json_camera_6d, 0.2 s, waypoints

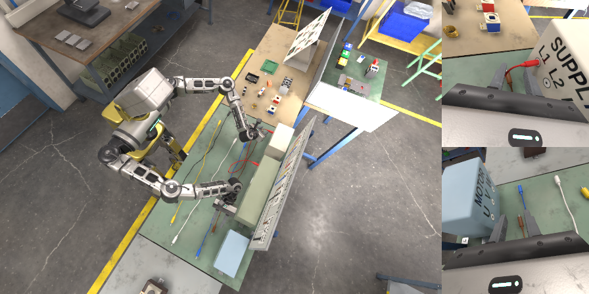R -17 368 1005, -39 91 17, -90 -41 14, 35. L 263 -103 1278, 62 -21 76, 62 72 -31, 36. Base. Camera 1154, 5 -43 -90
{"right": {"position": [-0.017, 0.368, 1.005], "rotation": [-0.200, 0.093, -0.975, -0.900, -0.412, 0.145], "gripper": 0.035}, "left": {"position": [0.263, -0.103, 1.278], "rotation": [0.478, -0.665, -0.575, 0.624, 0.717, -0.310], "gripper": 0.036}, "base": [0.000, 0.000, 0.000]}

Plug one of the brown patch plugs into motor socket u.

{"right": {"position": [-0.023, 0.396, 1.022], "rotation": [-0.207, 0.089, -0.974, -0.893, -0.424, 0.152], "gripper": 0.035}, "left": {"position": [0.266, -0.100, 1.285], "rotation": [0.472, -0.671, -0.572, 0.637, 0.707, -0.305], "gripper": 0.036}, "base": [0.000, 0.000, 0.000]}
